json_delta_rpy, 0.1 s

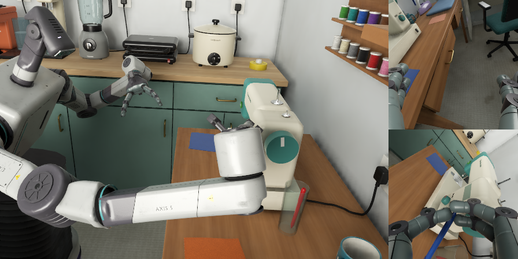R 828 -284 245, 15 90 -41, 62 24 74, 0, tips 0 -10 129, 12 4 128, -12 8 131. L 520 220 110, 28 -85 -46, -93 -12 -34, 126, tips 0 75 145, 12 -74 147, -12 -74 147. Camera 710 -946 596, 2 90 -44, 100 1 6

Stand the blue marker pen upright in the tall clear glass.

{"right": {"position": {"x": 9.8, "y": -2.7, "z": 7.8}, "rotation": {"roll": 2.7, "pitch": 1.2, "yaw": -2.8}}}
